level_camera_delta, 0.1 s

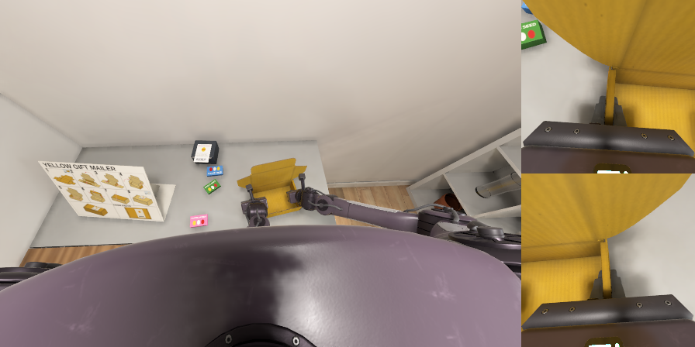R 165 820 325, -12 86 50, 97 0 23, 9. L -40 820 278, -12 86 50, 97 0 23, 9. Base. Camera 842, 0 89 46, 100 0 0

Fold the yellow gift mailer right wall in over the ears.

R500500499500500500515 L500501500500500500515 B500500500
